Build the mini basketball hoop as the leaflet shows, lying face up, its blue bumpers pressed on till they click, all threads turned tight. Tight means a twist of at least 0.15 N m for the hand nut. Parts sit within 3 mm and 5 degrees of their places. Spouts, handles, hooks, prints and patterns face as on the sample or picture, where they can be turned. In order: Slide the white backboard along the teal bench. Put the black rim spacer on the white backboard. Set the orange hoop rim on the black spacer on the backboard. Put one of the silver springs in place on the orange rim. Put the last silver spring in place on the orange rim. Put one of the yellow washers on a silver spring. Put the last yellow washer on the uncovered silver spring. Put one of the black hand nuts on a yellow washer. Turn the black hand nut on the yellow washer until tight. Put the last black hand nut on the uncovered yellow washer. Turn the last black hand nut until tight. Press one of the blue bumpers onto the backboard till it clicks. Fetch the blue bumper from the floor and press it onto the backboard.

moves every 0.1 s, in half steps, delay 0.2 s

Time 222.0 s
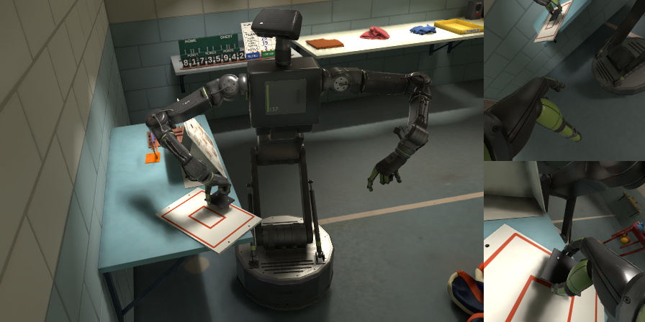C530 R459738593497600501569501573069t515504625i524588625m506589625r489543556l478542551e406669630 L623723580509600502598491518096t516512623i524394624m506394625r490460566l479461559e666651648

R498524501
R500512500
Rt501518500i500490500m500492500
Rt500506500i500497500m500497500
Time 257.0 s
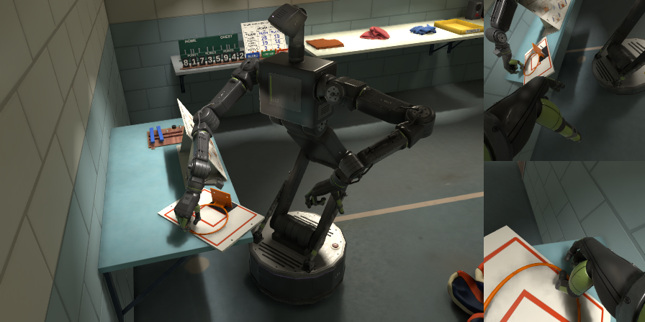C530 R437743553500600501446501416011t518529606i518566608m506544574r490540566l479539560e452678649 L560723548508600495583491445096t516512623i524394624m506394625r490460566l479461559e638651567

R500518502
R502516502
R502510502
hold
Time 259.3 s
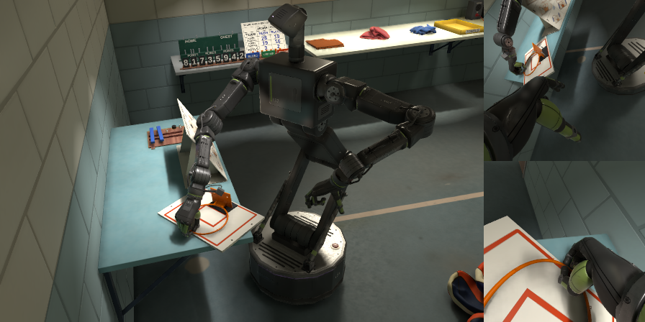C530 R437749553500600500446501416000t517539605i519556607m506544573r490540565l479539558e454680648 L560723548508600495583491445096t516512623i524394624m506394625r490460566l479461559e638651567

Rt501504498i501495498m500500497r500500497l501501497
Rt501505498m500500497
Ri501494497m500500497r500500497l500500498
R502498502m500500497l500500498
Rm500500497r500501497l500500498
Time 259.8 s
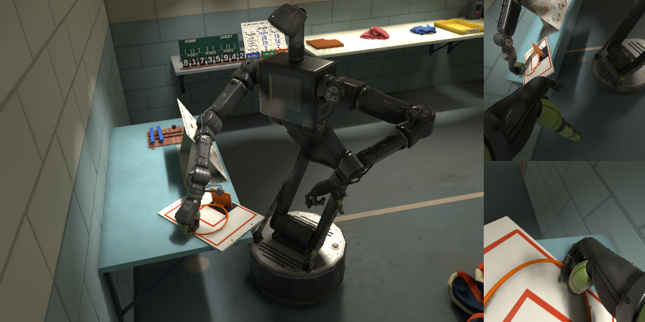C530 R437749553500600500446501416000t518539605i519556608m506544569r490540561l479540555e454680648 L560723548508600495583491445096t516512623i524394624m506394625r490460566l479461559e638651567

Rm500500497l500501498
Rm500500497r500501498l500501498
hold
hold
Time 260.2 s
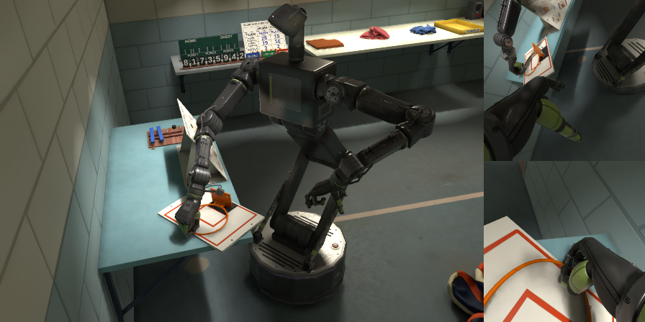C530 R437749553500600500446501416000t518540606i519556607m506544565r490541558l479540553e454680648 L560723548508600495583491445096t516512623i524394624m506394625r490460566l479461559e638651567

R500490500t500504498m500501499r500501499l500501499
R498482498498500502500
R495476495e493486496
R493476496498502502500r499501499e495486497
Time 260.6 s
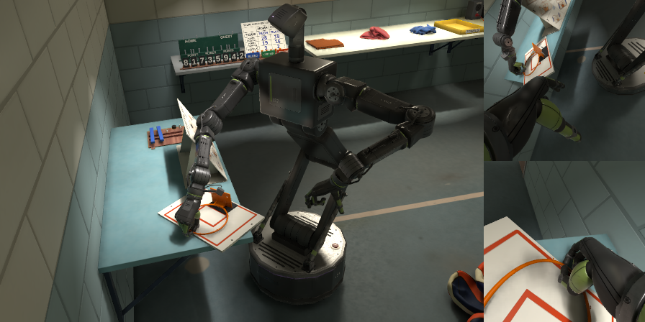C530 R437748553500600500446500416000t518539606i519556607m506545563r490542557l478542551e454680648 L560723548508600495583491445096t516512623i524394624m506394625r490460566l479461559e638651567

R495476497498500502500e495488497
R495476497498500502500
R495478497498500502500
R497474497498500502500
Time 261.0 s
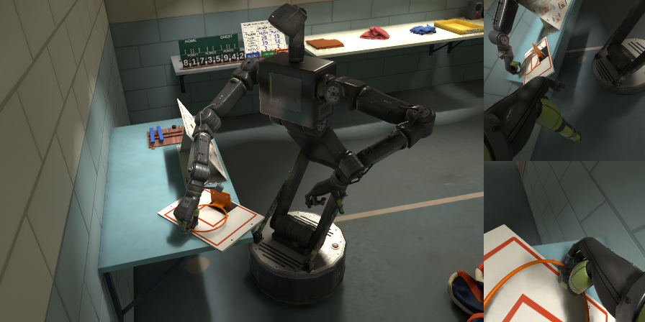C530 R436744552499600499445498416000t518539606i519555607m506545563r490542556l478542551e452678648 L560723548508600495583491445096t516512623i524394624m506394625r490460566l479461559e638651567

R497466497498500502500
R495458495495500503500
R497454497495500503500
R498454500495500503500
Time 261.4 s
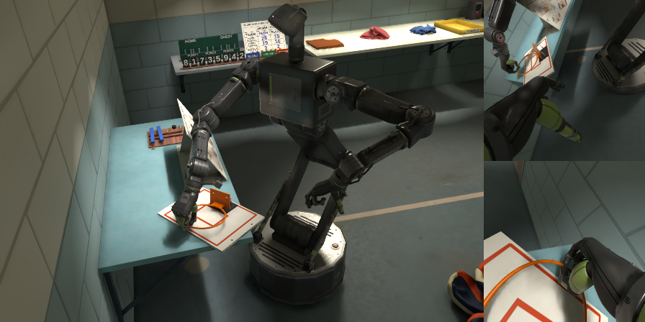C530 R435738550498600497445496416000t518539606i519555607m506545563r490542556l478542551e451676648 L560723548508600495583491445096t516512623i524394624m506394625r490460566l479461559e638651567

R500448502495500503500
R502444502495500503500
R503442507493502503500
R506444511493500505500e478482516
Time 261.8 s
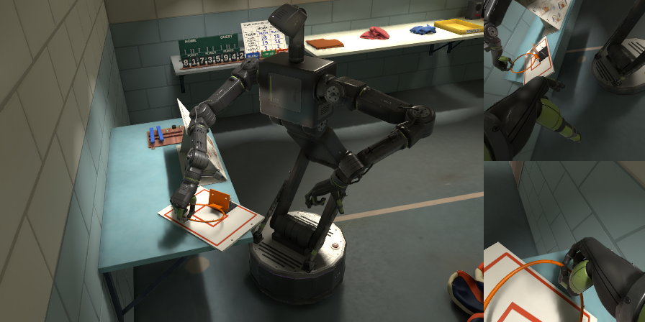C530 R434726550495600492446491417000t518539606i519555607m506545563r490542556l478542551e446672651 L560723548508600495583491445096t516512623i524394624m506394625r490460566l479461559e638651567

R507446516493500505500e476478517
R510446519495500503500t501506496r500501500e480482518
R514450521495500503500e483492521
R515448526493500505500e480490524
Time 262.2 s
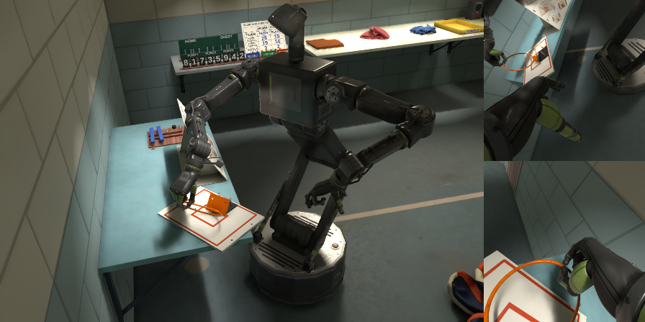C530 R436715552492599488445485418000t518538607i519555607m506545563r490543556l478542551e441669655 L560723548508600495583491445096t516512623i524394624m506394625r490460566l479461559e638651567

R520454531493500505500e479490528
R521458533493500505500e481492529
R521468535493500505500e484498527
R519474535493500505500
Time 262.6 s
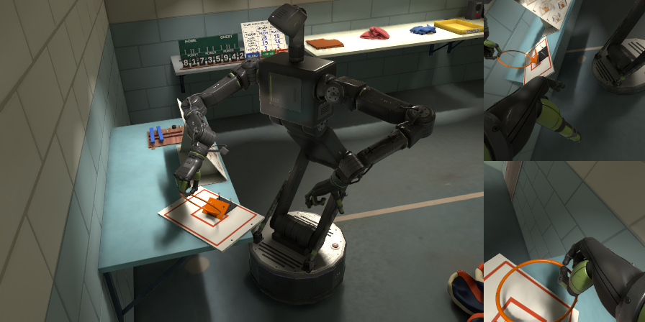C530 R440705558488598482446478419000t518538607i519555607m506545563r490543556l478542551e437667661 L560723548508600495583491445096t516512623i524394624m506394625r490460566l479461559e638651567

R519482533495500503500
R517486526495500503500t500507496i501497499
R515492526495500503500
R515494526
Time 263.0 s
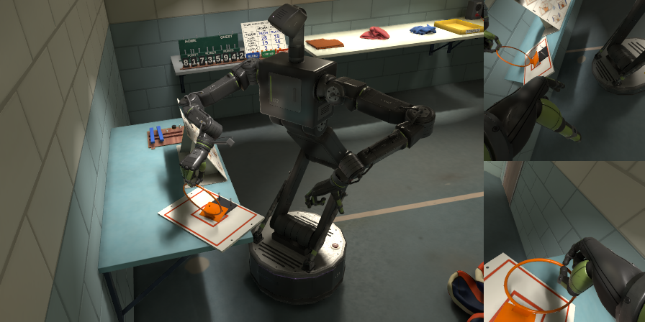C530 R443702564485596478447473420000t518538607i519555607m506545563r490543556l478542551e435667666 L560723548508600495583491445096t516512623i524394624m506394625r490460566l479461559e638651567

R515496526498500502500
R515498524495500503500
R509498516
hold
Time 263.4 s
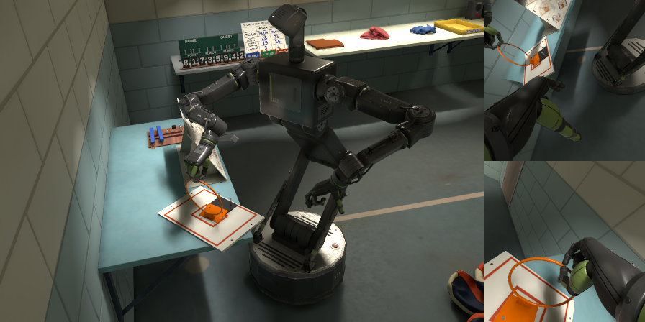C530 R446701568483595475447470421000t518539607i520555607m506545563r490543556l478542551e434669670 L560723548508600495583491445096t516512623i524394624m506394625r490460566l479461559e638651567

hold
hold
Rt500503498i500498499
Rt500499500i500499500
Rt500498500i500502500
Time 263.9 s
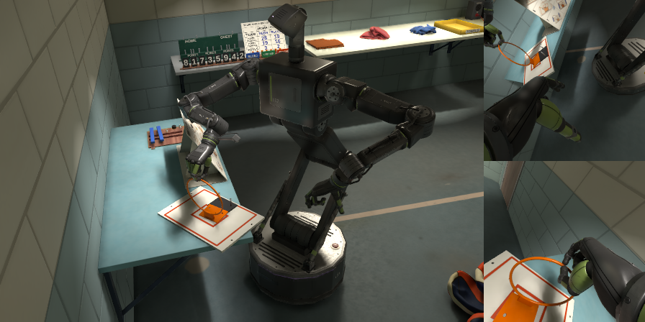C530 R447700569482595474447469421000t518538606i520555607m506545563r490543556l478542551e433670671 L560723548508600495583491445096t516512623i524394624m506394625r490460566l479461559e638651567

Rt500496500i500504500
Rt500489500i499511500m500499503r500499502l500499501
Ri498510500m500499507r500500504l501497503
Rm500498507r500499504l500499504
Rm500499507r500497504l501499503
Rt499500500m500500505r500497504l501500506
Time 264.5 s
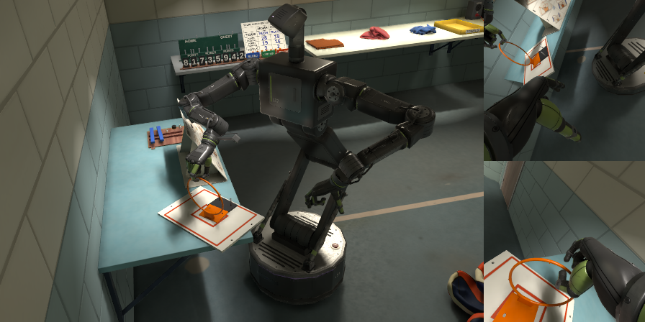C530 R447701569482595474447469421012t518528606i518566607m506544567r490543559l478540553e433670671 L560723548508600495583491445096t516512623i524394624m506394625r490460566l479461559e638651567

Rm500501504r500499504
R501492504r500501503
R503488505r500500502
R504476509r500500502
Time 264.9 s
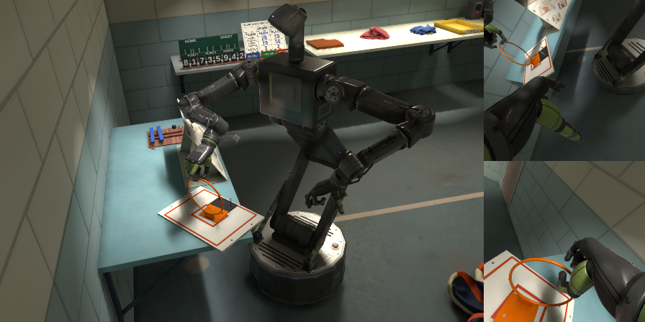C530 R447700569482595474447469421013t517527606i518567607m506544574r490540564l479539559e433669671 L560723548508600495583491445096t516512623i524394624m506394625r490460566l479461559e638651567

R509460516e491478502
R513452523e489474506
R516454528e490478506
R513466525
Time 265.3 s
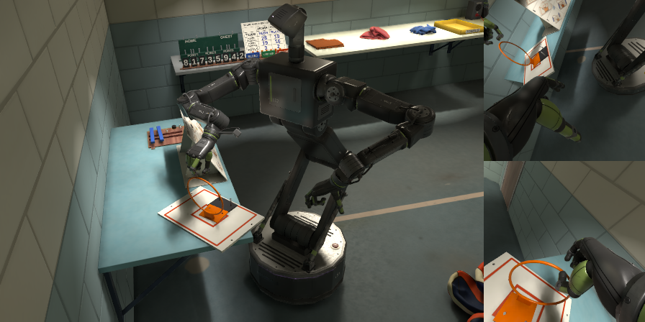C530 R449693572482595474448468421013t517528606i518567607m506544574r490540566l479540559e432666671 L560723548508600495583491445096t516512623i524394624m506394625r490460566l479461559e638651567

R507484514
hold
hold
R500498502
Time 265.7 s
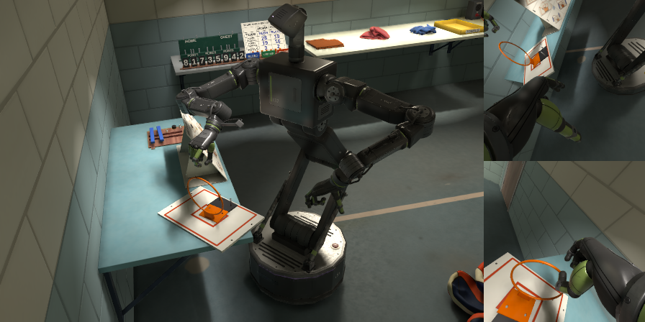C530 R450689575482595474447469421013t517528606i518567607m506544574r490540566l479540559e431664672 L560723548508600495583491445096t516512623i524394624m506394625r490460566l479461559e638651567

hold
hold
R499496504
hold
hold
R500498502
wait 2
Rt501497504i499504506m500500504r500500501
Rt501487514i499516516m499501521r500498512l501498506
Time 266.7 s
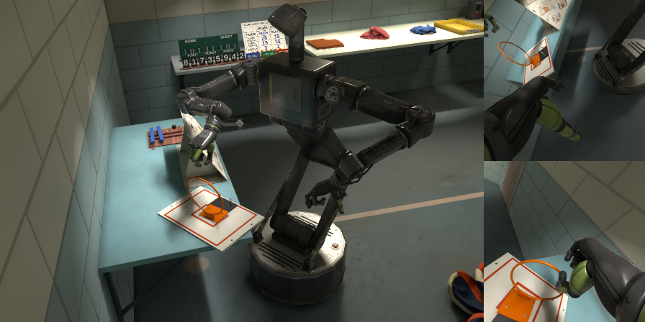C530 R450689575482595474447469421013t517528606i518567607m506544574r490540566l479540559e431664672 L560723548508600495583491445096t516512623i524394624m506394625r490460566l479461559e638651567

Rt501475518i501530517m498522542r499508537l501499525
Rt499470513i503533509m498555545r495543554l497523545
Rt499473503i505521501m499554529r498566541l491556540
Rt497484499i503509499m500540510r499551519l492559520
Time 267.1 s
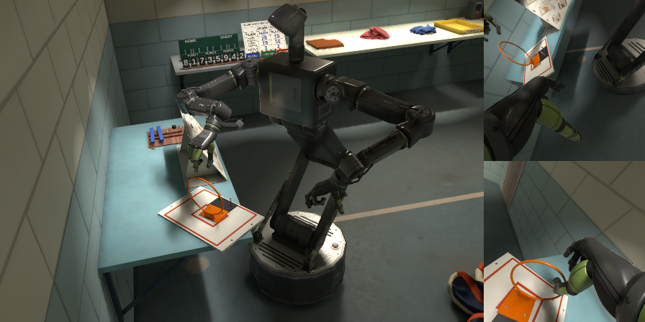C530 R450689575482595474447469421061t518504624i518597626m504563616r489548604l480539586e431664672 L560723548508600495583491445096t516512623i524394624m506394625r490460566l479461559e638651567

Rt498492498m500519500r501525501l495543498
Rr500511498l500517494
Rm500504499l501508496
Rt500510502i500492501m500492500r500494499l501492504
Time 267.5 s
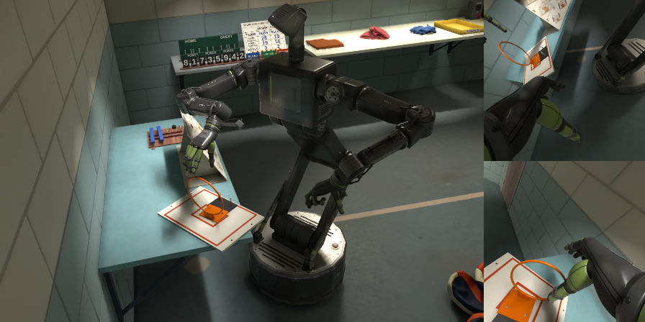C530 R450689575482595474447469421096t515488623i521604625m504606626r488601623l471601604e431664672 L560723548508600495583491445096t516512623i524394624m506394625r490460566l479461559e638651567

R504498509t500517501i500488500m500488500r500489500
R506498511t500516501i500490500m500488500r500488500
Rt500511500i501495498m500488500r500488500l500491502
R501498504t500512500i501492499m500488500r500488500l500485501
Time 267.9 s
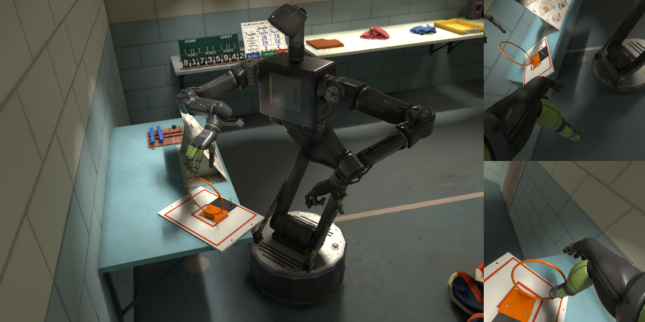C530 R451689576482595474448469421076t515503625i520592626m504595625r487594622l472593608e431664673 L560723548508600495583491445096t516512623i524394624m506394625r490460566l479461559e638651567

Rt500514500i500489500m500488500r500488500l500486501
Rt500512500i500487500m500488500r500488500l500488500
Rt500510500i500488500m500488500r500488500l500489500
Rt500509500i500488500m500488500r500488500l500495500
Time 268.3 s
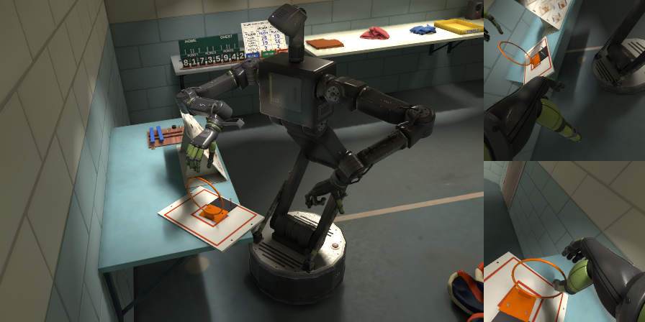C530 R451689576482595474447469421053t515515625i521583625m504583625r487581622l472578609e431664673 L560723548508600495583491445096t516512623i524394624m506394625r490460566l479461559e638651567

Rt500508500i500488500m500489500r500495500l500495500 B496499499
Rt501508498i500495499m500497499r500496500l500499500 B484497496
R501496506498500502500t500503500i500496500m500496500r500497500l500498500 B468495492
Rt501510497i500494499m500497499 B456493490
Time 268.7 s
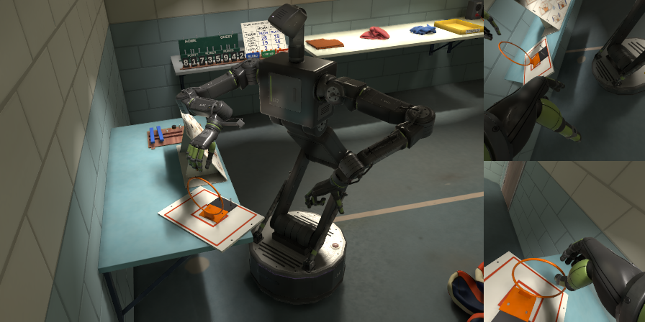C530 R451689577482595474447469421028t515526625i521568625m504568625r487569622l472570609e431664673 L560723548508600495583491445096t516512623i524394624m506394625r490460566l479461559e638651567

Rt502521493i499487497m500493498 B452492489
Rt500503500i500498500m500499500 B456492490
Rt499491503i500504501 B467494492
B484497496
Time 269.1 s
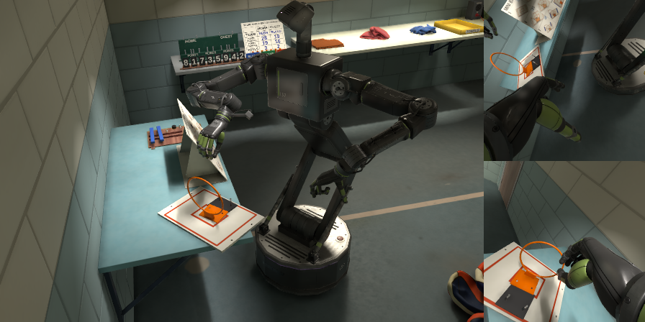C530 R461688600480594473445467423004t517542620i521558623m504563624r487566622l472569609e443664696 L569722567507600494581491442096t516512623i524394624m506394625r490460566l479461559e647650582

hold
hold
hold
hold
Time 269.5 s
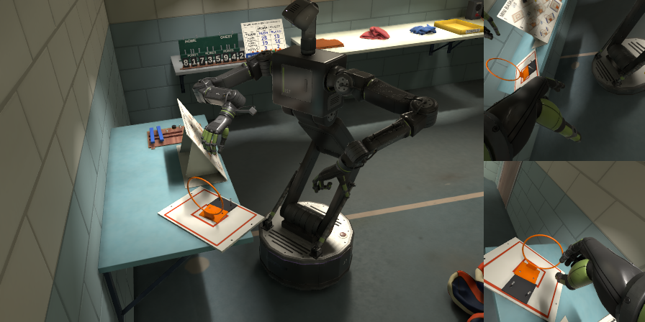C530 R461689602481595474444468423023t515528625i521565625m504566625r487566622l472569609e446664700 L569723569507600495581491442096t516512623i524394624m506394625r490460566l479461559e648652585

hold
hold
hold
hold
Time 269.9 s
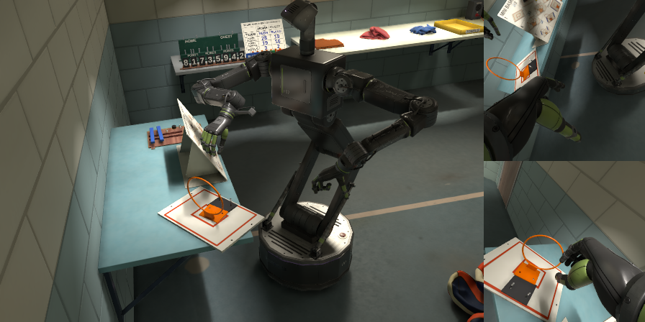C530 R462689603481595474444468423023t515528625i521565625m504566625r487566622l472569609e445664700 L570723569507600495581491442096t516512623i524394624m506394625r490460566l479461559e648651585

hold
R499512494503498496500 L482500499497498506500t499496501i500505501m500504500
R497530485507496495500 L462502495496494511500t499487501i500515501m500512500
R494546477512494492500 L445504492493492515500t500487501i500514501m500512500
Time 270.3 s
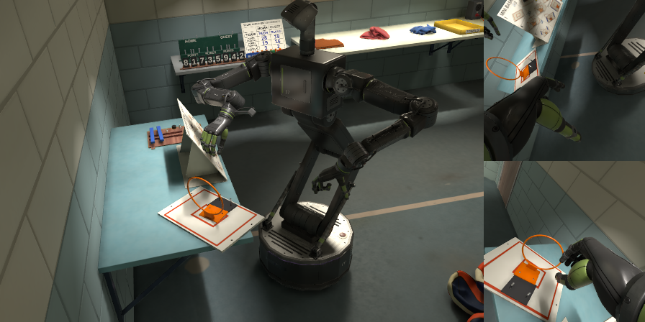C530 R461689602481595474444468423023t515528625i521565625m504566625r487566622l472569609e445664700 L569723569507600495581491442096t516512623i524394624m506394625r490460566l479461559e648651585

R493556472514492490500 L431504488493490517500t500488501i500512500m500512500
R493560470514490490500 L427506487493490519500i500511500m501512500
R493560470514490490500 L427506487493490519500t500496498i500511500m501512500
R495560473516492491500 L427506489495490517500t500492499i500511500m500512500
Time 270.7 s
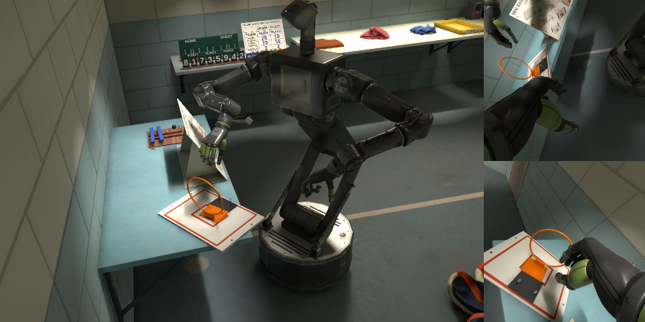C530 R461700597488598483447479418023t515528625i521565625m504566625r487566622l472569609e447667697 L556724566496599491585498447073t515497625i524411626m506408625r490460566l479461559e645662584

R496562477516492491500e516506468 L427506489495490517500t500490500i500512500m500512500
R496564477514492488500 L427506487497490518500t500488500i500511500m500512500
R496562479514494488500 L427506487499490518500t500489500i500506500m500505500
R495564481516494491500 L427506489499488516500t500490500i500503500m500505500
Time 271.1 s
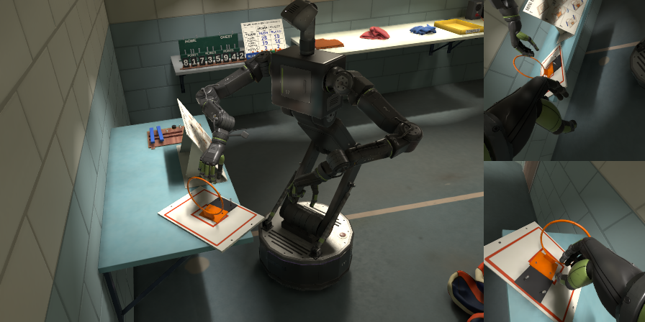C530 R460716590498600496452495412023t515528625i521565625m504566625r487566622l472569609e452670689 L538727563483598486589509454045t515487625i524428626m506426625r490460566l479461559e635677584

R493562482516494491500 L427504489501488516500t500498500i500503500
R491552484512494490500 L425504489503490515500t501489498i499508498m500509498r500500498l500500498
R492540488509496494500 L425506489504490513500t500497499i500502499m500502499r501500500l500500501
R495522495505498497500 L425504489506488513500t501486497i499505498m500506498r500500498l500500499
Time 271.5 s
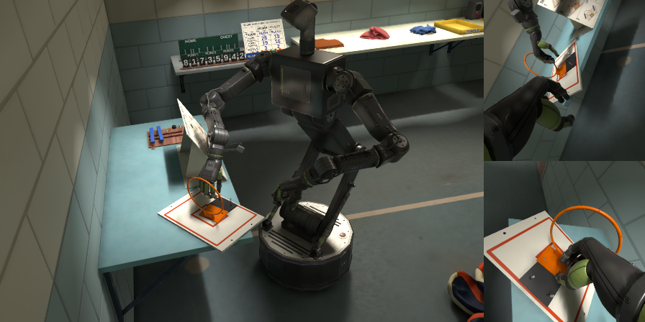C530 R459728586505600507456508411023t515528625i521565625m504566625r487566622l472569609e456672683 L523728560474595485590519461033t515479625i524432626m506430625r490460566l479461559e627685584

L427504489508488512500t500502501i501495501m500496501r500500501l500500501
L427504489510490510500
L425502489512490510500t499506502
L424502491515488509500
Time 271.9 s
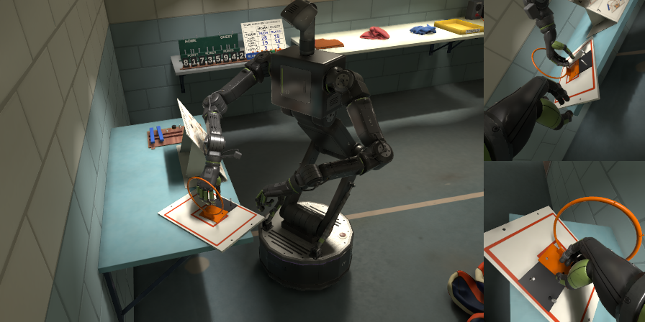C530 R458733585508599510458512410023t515528625i521565625m504566625r487566622l472569609e459673679 L505730557466594489591530471026t516473624i524432625m506432625r490460565l478461559e609693584

L426504491515488507500
L432504494515490505500
L440504495515492505500
L458502499511494504500
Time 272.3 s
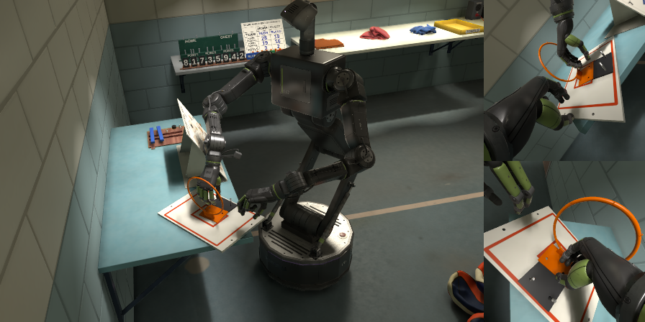C530 R458733585508599510457512410023t515528625i521565625m504566625r487566622l472569609e459673679 L489732554462593498591537482030t515476625i524431625m506431625r490460566l478461559e594696585

L471504501506496503500
L477516502506496501500
L478530500506496501500
L484538501504496501500
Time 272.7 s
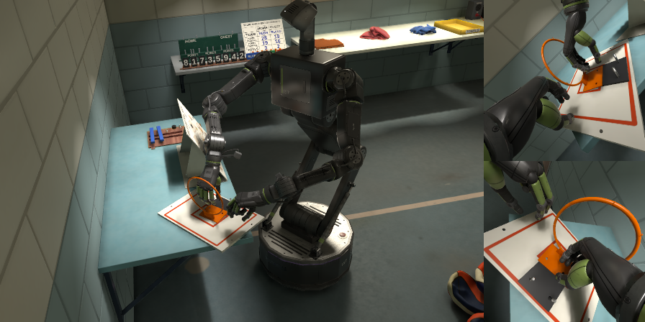C530 R458733585508599510457512410023t515528625i521565625m504566625r487566622l472569609e459673679 L481734554460592503591540489030t515476625i524431625m506430625r490460566l478461559e585696587

L494538501
L502530502
L502520502
L502516502
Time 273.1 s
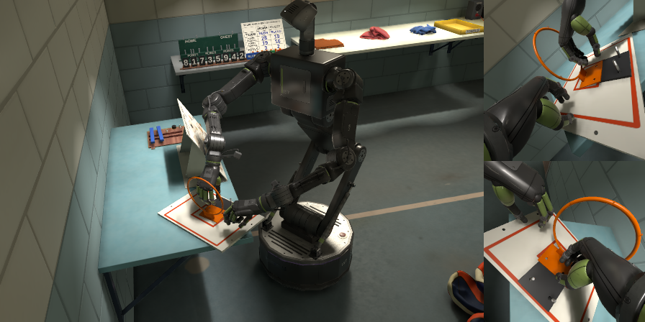C530 R458733585508599510457512410023t515528625i521565625m504566625r487566622l472569609e459673679 L479742554460592505591540491030t515476625i524431625m506430625r490460566l478461559e580698589

L502516502
hold
L499514504
Lt499505501
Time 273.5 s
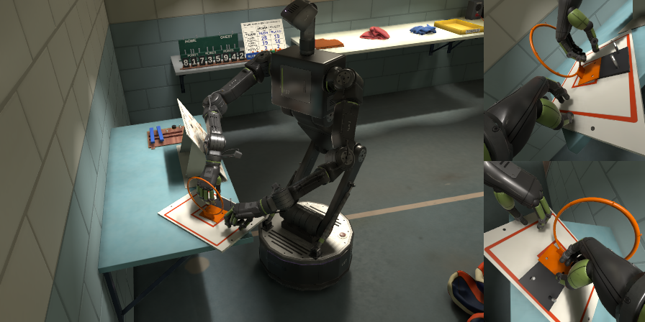C530 R458732585508599509457512410023t515528625i521565625m504566625r487566622l472569609e459673679 L479744554460591504591540491026t516472624i524431625m506430625r490460566l478461559e580698590

Lt499506501
R500498502 Lt499507501
Lt499508501
R495500493 Lt498509501
R488502478
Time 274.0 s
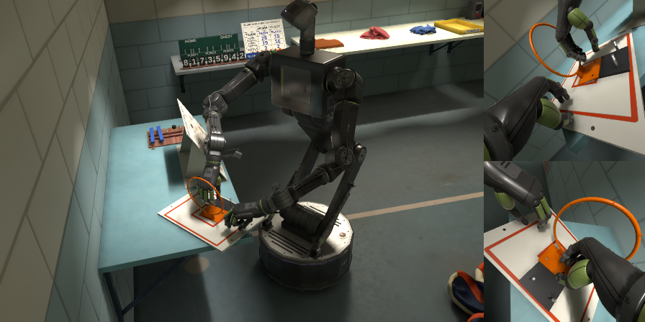C530 R458733585508599510457512410023t515528625i521565625m504566625r487566622l472569609e459673679 L479744554460592504591540491026t516472623i524431625m506430625r490460566l478461559e579698590

R482502462 Lt498510502
R478504451
R479510456 Lt499511502
R485514471498500502500
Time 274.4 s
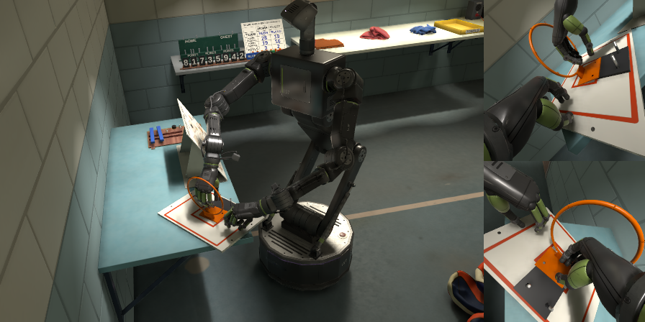C530 R456733581508599510458512410023t515528625i521565625m504566625r487566622l472569609e462673674 L479744554460592504591540491027t515473623i524431625m506430625r490460566l478461559e579698590

R491518484 Lt498511502
R497520495 Lt498512502
R502522502 Lt498512502
R501522504e507502495 Lt498513502
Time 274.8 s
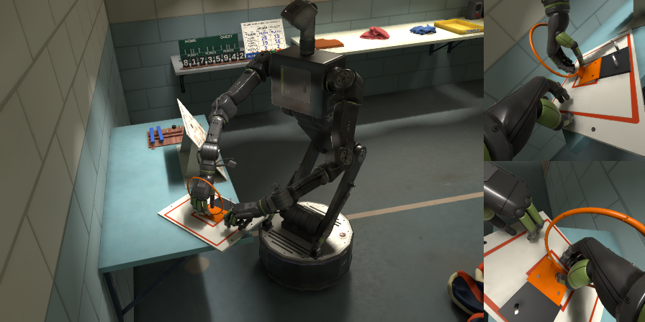C530 R453737573508599509458512410023t515528625i521565625m504566625r487566622l472569609e471672665 L478744554460591504591540491028t516473624i524431625m506430625r490460566l478461559e579698590

R501518504e505500495
Lt498513502
hold
Rt500507500i500496500m500495500r500495500l501495500 Lt498514501
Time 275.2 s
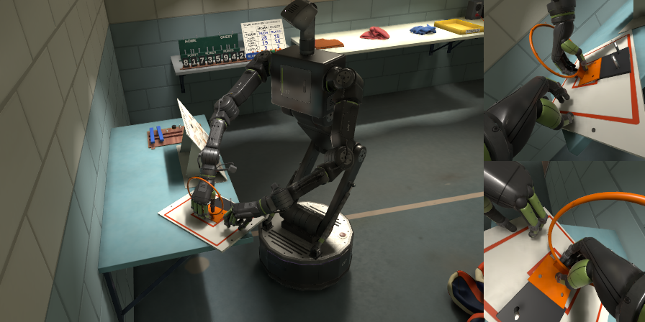C530 R453741574508599509458511410023t515528625i521565625m504566625r487566622l472569609e472672665 L478744554460591504591540491028t515474624i524431625m506430625r490460566l478461559e579698590

Lt498514501
Ri500496500r500495500l500495500
Rt500506500i500496500m500495500r500494500l500495500 Lt498514501
Rt500505500i500496500m500495500r500495500l500495500
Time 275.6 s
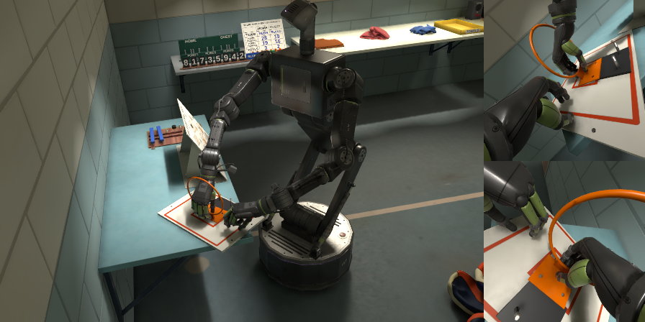C530 R453742574508599509458511410014t515533625i521562625m504561625r487562622l473565609e472673665 L478744554460591504591541491029t515474624i524431625m506430625r490460566l478461559e579698590

Rt500505500i500495500m500495500r500494500l500495500 Lt498515501
Rt500506500i501500500m500495500r500494500l500495500
Rt500501500i500501500m500495500r500494500l500495500
Rt500504499i500498500m500500499l500495500
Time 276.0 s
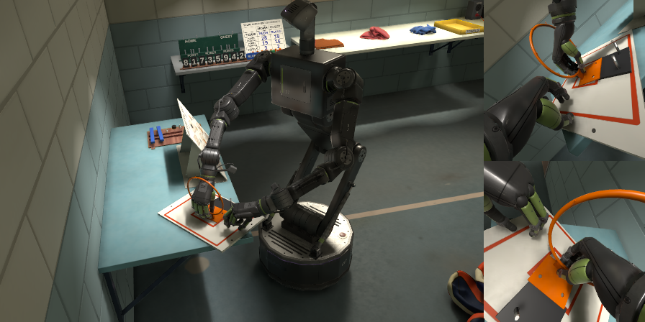C530 R453742574508599509458511410005t515538625i521559626m504556625r487556622l472559609e472673665 L478744554460591504591541491029t515475624i524431625m506430625r490460566l478461559e579698590

Rt501519493i499489497m500496498
Rt504534483i499482493m500493495 Lt497515501
Rt506542475i498478489m501489494r501496498
Rt505540476i498478489m501489494 Lt497516501
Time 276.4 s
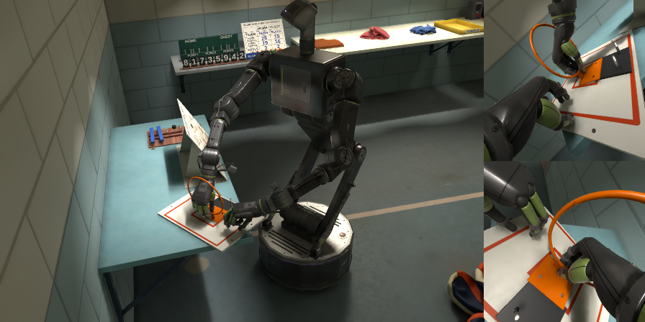C530 R453742574508599509458511410003t515539625i521558626m504555625r487552622l472554609e472673665 L478744554460591504591541491029t515475624i524431625m506430625r490460566l478461559e579698590

Ri497477489m501488494r501492496l500499500
R502498500
Rr501493497
hold
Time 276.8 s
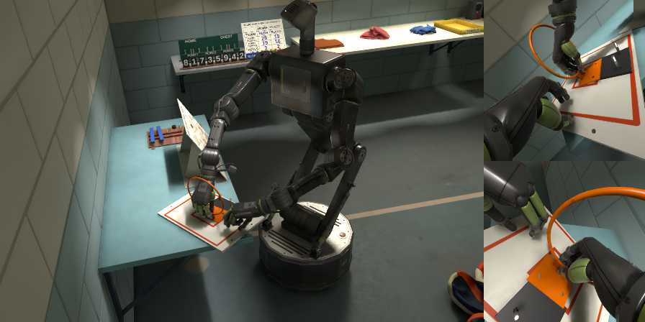C530 R453742574508599509458511410000t517542624i522558626m505555625r487551622l472553609e472673665 L478744554460591504591541491030t515475624i524431625m506430625r490460566l478461559e579698590

Rt502538477i499476489r501497498
hold
hold
Lt498516502
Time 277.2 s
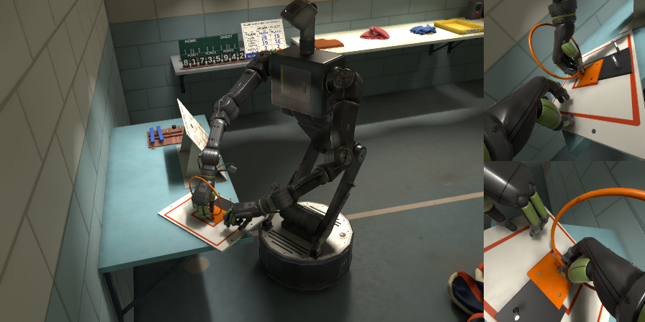C530 R453742574508599509458511410000t518542624i520558626m505554625r488549621l472552609e472673665 L478744554460591504591541491030t515475624i524431625m506430625r490460566l478461559e579698590

R502498500
hold
Lt498515501
hold
